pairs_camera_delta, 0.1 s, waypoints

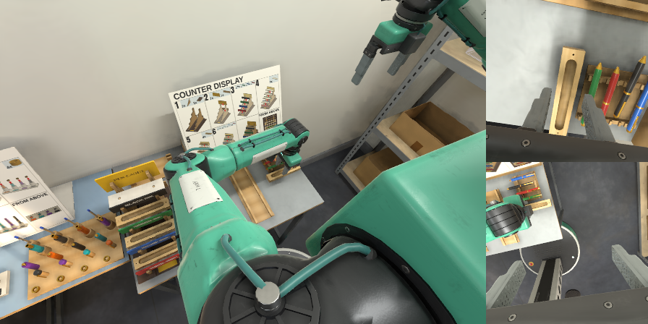R 337 -224 559, -5 55 83, 92 -30 25, 110. L 155 21 879, -5 55 83, -44 -76 48, 40. Base. Camera 1580, 5 -55 -83

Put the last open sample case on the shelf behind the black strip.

R: position x=-1 y=+0 z=+0 | L: position x=+18 y=-2 z=+15 rotation rx=+0.9 ry=+0.1 rz=+0.0 | base forward=+0 left=-1 turn_left=+0.0
